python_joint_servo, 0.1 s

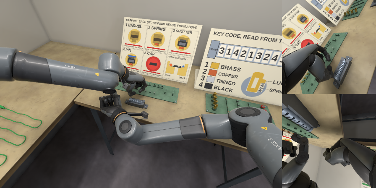R joints 64 25 -95 99 -37 -52 -42, 529 191 918, 81 37 46, 16 61 -78, 0, tips 38 63 102, 25 42 64, 6 40 65, -13 37 59. L joints 93 67 -105 117 65 -30 43, 575 74 865, 0 0 -100, -74 67 0, 5, tips 18 -31 108, 25 -62 109, 6 -44 75, -13 -40 66. Torso joints 566. Base. Head 6 46. Camera 130 8 1322, 69 7 -72, 10 -99 0
right.servo_j([1.112, 0.437, -1.655, 1.722, -0.650, -0.905, -0.731])
right.gripper.move(0.000)
right.move_thumb(0.038, 0.063, 0.102)
right.move_index(0.025, 0.042, 0.064)
right.move_middle(0.006, 0.040, 0.065)
right.move_ring(-0.013, 0.037, 0.059)
left.servo_j([1.621, 1.162, -1.833, 2.042, 1.136, -0.525, 0.755])
left.gripper.move(0.005)
left.move_thumb(0.018, -0.031, 0.108)
left.move_index(0.025, -0.062, 0.109)
left.move_middle(0.006, -0.044, 0.075)
left.move_ring(-0.013, -0.040, 0.066)
torso.move(0.566)
base.move(0.000, 0.000, 0.000)
head.move(0.100, 0.804)

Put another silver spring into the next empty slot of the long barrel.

right.move_thumb(0.037, 0.064, 0.102)
right.move_ring(-0.013, 0.037, 0.060)
left.servo_j([1.648, 1.078, -1.859, 1.886, 1.287, -0.477, 0.620])
left.gripper.move(0.006)
